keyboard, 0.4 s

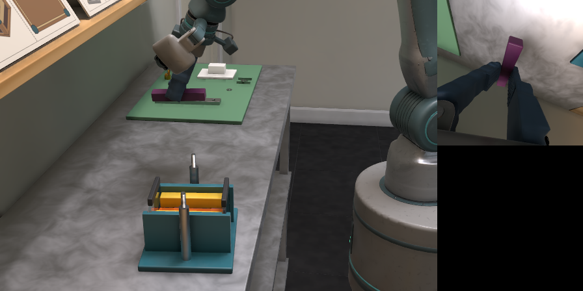R -98 404 1164, -37 91 18, -12 15 -98, 19. Base. Camera 574, -1 41 91, 100 2 0

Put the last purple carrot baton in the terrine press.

> d8 r14 s109 i1 q1 l1 x7
